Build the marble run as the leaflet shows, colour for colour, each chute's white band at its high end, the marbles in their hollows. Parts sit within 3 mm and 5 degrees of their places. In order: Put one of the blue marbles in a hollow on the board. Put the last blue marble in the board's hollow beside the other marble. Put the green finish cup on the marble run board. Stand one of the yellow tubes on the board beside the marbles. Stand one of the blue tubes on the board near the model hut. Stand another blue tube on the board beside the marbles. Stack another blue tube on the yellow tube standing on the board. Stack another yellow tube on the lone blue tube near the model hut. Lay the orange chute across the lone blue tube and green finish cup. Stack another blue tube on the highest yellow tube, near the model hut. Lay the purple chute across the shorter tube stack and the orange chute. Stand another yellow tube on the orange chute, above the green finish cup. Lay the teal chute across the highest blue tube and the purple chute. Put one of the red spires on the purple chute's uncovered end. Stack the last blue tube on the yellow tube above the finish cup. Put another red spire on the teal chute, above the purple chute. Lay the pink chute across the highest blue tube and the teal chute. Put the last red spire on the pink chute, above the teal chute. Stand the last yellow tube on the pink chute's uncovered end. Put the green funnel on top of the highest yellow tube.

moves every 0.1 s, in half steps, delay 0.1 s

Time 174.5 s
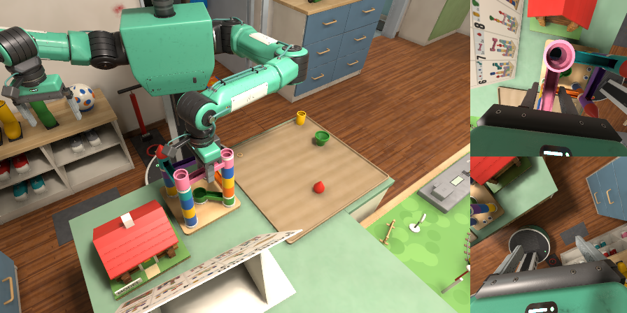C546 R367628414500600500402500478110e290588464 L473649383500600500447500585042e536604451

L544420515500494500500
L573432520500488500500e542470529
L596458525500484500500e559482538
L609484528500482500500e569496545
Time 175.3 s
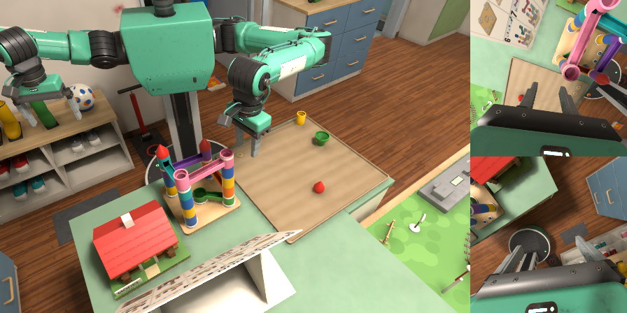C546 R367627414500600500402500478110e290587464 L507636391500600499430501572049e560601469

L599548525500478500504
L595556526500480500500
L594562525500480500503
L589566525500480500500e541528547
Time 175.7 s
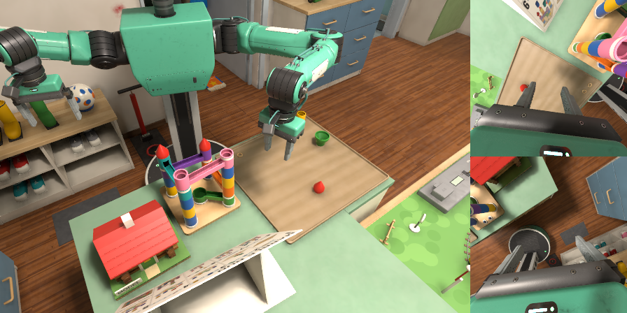C546 R367627414500600500402500478110e290588464 L528647396500600500420500560056e572608479

L588566524500480500500
L588564524500480500500
L588568524500480500500
L585572523500480500500
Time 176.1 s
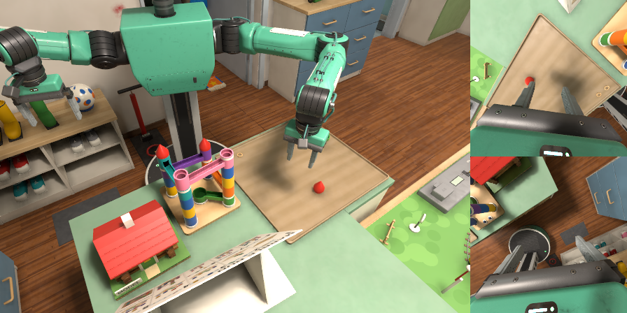C546 R367627414500600500402500478110e290588464 L547662400500600500412500548056e579614490

L581572521500482500500
L569572518499486498500
L554568515499492498500e509522516
L532552509e504512509
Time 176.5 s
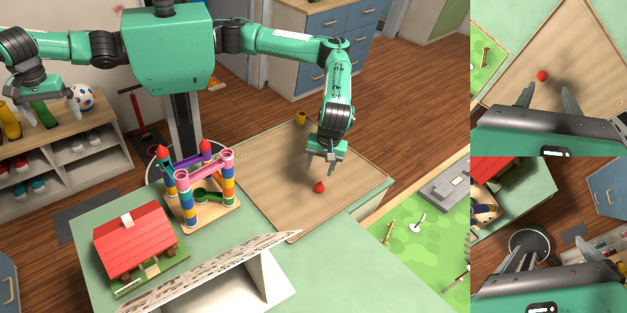C546 R367627414500600500402500478110e290587464 L563678404500600500407500537056e583620496

L514532505
L502514503500500500500
hold
L498498501
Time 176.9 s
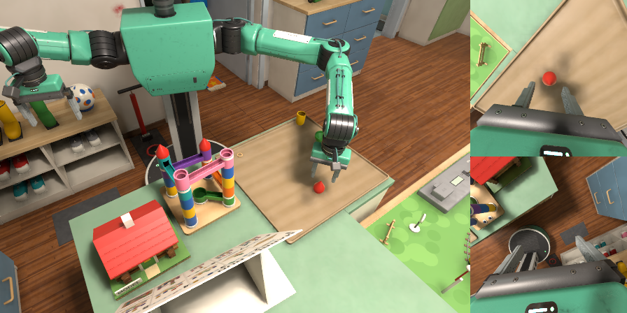C546 R367627414500600500402500478110e290587464 L566684405500600500407500536056e583622497

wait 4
L498498501
hold
L498498501
hold
hold
L497516502
L497538502
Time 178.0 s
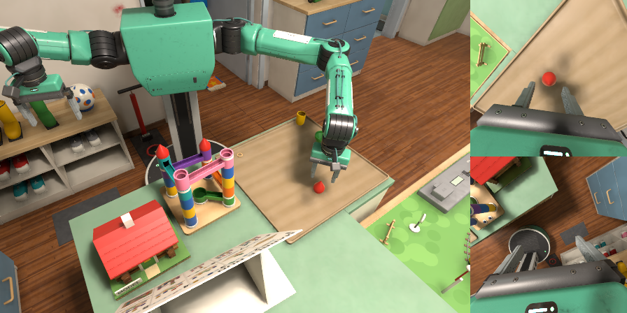C546 R367627414500600500402500478110e290587464 L565685404500600500407500536056e583622496

L497556502
L498560501
L500544503
L500522503500500500470
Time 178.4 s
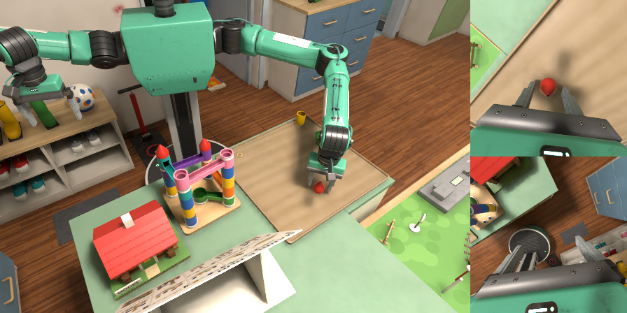C546 R367627414500600500402500478110e290587464 L565697404500600500407500536056e582627496

L500508503
hold
hold
hold
L498480501500500500490
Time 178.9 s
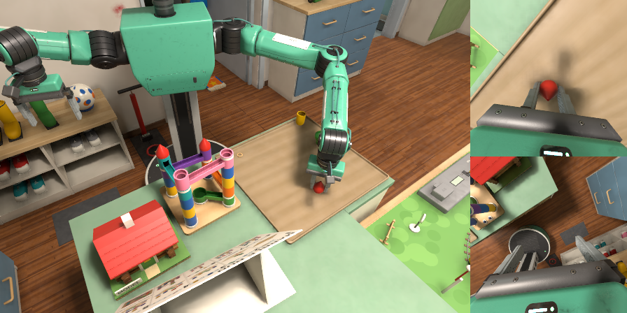C546 R367627414500600500402500478110e290587464 L565698405500600500407500536037e582627495

L494456499
L474426492e497470492
L449406489500498500500e490460477
L427398480500496500500
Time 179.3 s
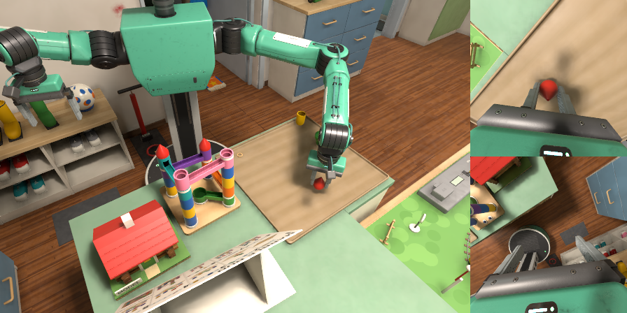C546 R367627414500600500402500478110e290588464 L561687403500600500407500536037e582622494

L411400475500494500500
L404408472500494500500
L401410472500494500500
L402410473500494500500e457456443
